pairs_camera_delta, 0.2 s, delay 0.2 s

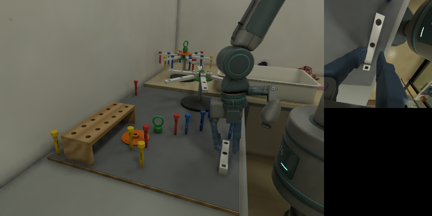R 206 115 604, 11 92 37, 94 2 -34, 29. Base. Camera 409, 3 -91 -41

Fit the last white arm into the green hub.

position x=-3 y=+7 z=+3 rotation rx=+0.1 ry=-0.1 rz=+0.2 | base forward=+0 left=+0 turn_left=+0.0
